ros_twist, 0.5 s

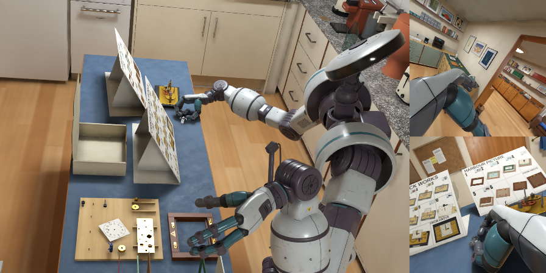R 568 -634 15, 24 78 -57, 97 -20 13, 5, tips 24 40 133, 26 76 135, 9 54 93. L 470 636 609, 90 3 -44, -2 -99 -11, 119, tips 21 14 152, 30 -130 154, 6 -130 154. Base. Camera 520 1418 1396, -3 -81 -58, -99 -7 15

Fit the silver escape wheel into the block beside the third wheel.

right_twist: {linear: {x: 0.000, y: 0.001, z: 0.000}, angular: {x: 0.00, y: 0.00, z: 0.00}}
right_gripper: {position: 0.000}
right_thumb: {thumb_x: 0.000, thumb_y: 0.012, thumb_z: -0.001}
right_index: {index_x: 0.000, index_y: -0.009, index_z: 0.000}
right_middle: {middle_x: 0.000, middle_y: 0.000, middle_z: 0.000}
left_twist: {linear: {x: 0.000, y: 0.000, z: 0.000}, angular: {x: 0.00, y: 0.00, z: 0.00}}
left_gripper: {position: 0.119}
left_thumb: {thumb_x: 0.000, thumb_y: 0.000, thumb_z: 0.000}
left_index: {index_x: 0.000, index_y: 0.000, index_z: 0.000}
left_middle: {middle_x: 0.000, middle_y: 0.000, middle_z: 0.000}
cmd_vel: {linear: {x: 0.000, y: 0.000}, angular: {z: 0.000}}
